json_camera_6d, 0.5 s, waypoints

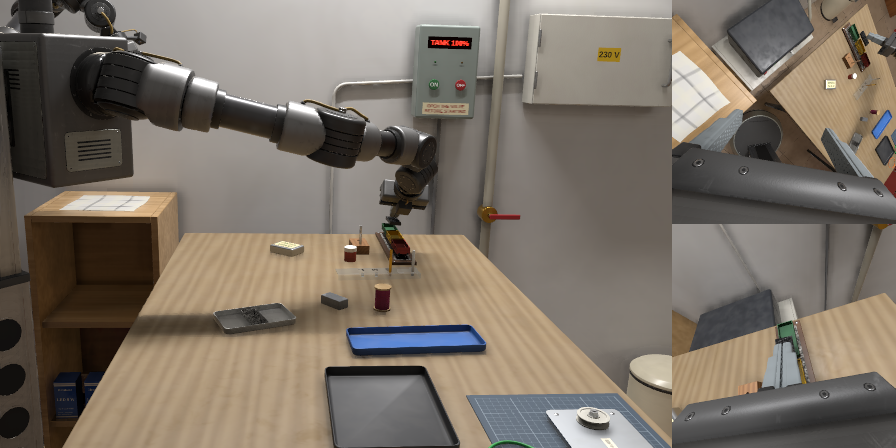R 148 -31 1648, -15 40 90, 99 12 11, 1. L -487 -321 1642, 41 89 21, 62 -10 -78, 110. Base. Camera 451, 3 -97 -24
{"right": {"position": [0.148, -0.031, 1.648], "rotation": [0.068, -0.908, 0.414, 0.987, 0.123, 0.107], "gripper": 0.001}, "left": {"position": [-0.487, -0.321, 1.642], "rotation": [0.668, -0.449, 0.593, 0.620, -0.104, -0.778], "gripper": 0.110}, "base": [0.000, 0.000, 0.000]}

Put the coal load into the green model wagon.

{"right": {"position": [0.144, -0.031, 1.697], "rotation": [0.100, -0.892, 0.440, 0.980, 0.164, 0.110], "gripper": 0.000}, "left": {"position": [-0.487, -0.321, 1.642], "rotation": [0.668, -0.448, 0.593, 0.620, -0.105, -0.778], "gripper": 0.110}, "base": [0.000, 0.000, 0.000]}
